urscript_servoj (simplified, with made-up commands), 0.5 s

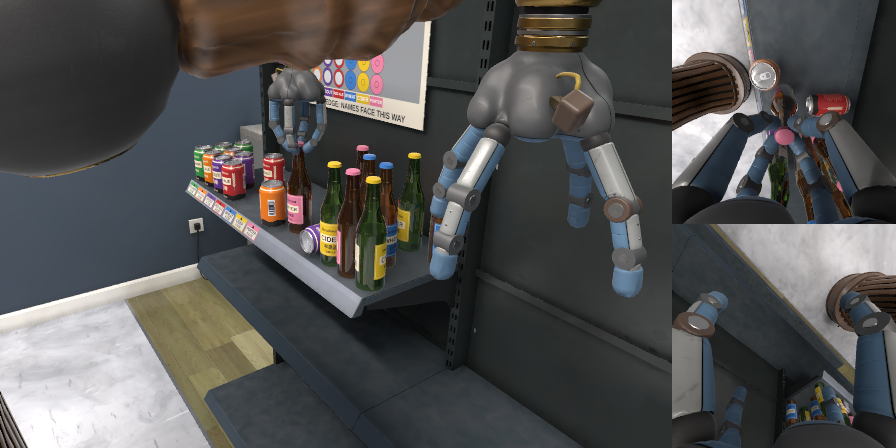R joints 93 91 -78 105 94 -101 -78, 504 -646 299, 0 0 -100, 0 100 0, 195, tips 0 -110 179, 109 0 179, 0 109 179, -109 0 179. L joints 34 88 -86 101 88 -95 -72, 681 98 222, 0 0 -100, 75 66 0, 21, tips 0 21 179, 19 0 179, 0 -20 179, -22 0 179. Torso joints 510. Base. Camera 81 -921 502, 53 76 -38, 82 -57 1
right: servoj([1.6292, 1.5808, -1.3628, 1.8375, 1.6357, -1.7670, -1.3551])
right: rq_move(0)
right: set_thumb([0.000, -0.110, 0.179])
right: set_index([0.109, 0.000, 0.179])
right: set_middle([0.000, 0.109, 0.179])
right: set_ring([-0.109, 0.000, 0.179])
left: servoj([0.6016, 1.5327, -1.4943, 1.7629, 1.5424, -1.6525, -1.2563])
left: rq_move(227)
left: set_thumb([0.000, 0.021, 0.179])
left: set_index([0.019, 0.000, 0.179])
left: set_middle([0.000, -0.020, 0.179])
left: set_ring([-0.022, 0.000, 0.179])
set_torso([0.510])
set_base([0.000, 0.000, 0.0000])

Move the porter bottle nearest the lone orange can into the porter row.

right: servoj([1.6308, 1.5807, -1.3623, 1.8392, 1.6360, -1.7669, -1.3550])
left: servoj([0.6056, 1.5486, -1.4709, 1.7419, 1.5598, -1.6719, -1.2807])
left: rq_move(249)
left: set_thumb([0.000, -0.002, 0.166])
left: set_index([-0.010, 0.000, 0.159])
left: set_middle([0.000, 0.012, 0.158])
left: set_ring([0.011, 0.000, 0.159])
set_base([0.000, 0.000, 0.0002])
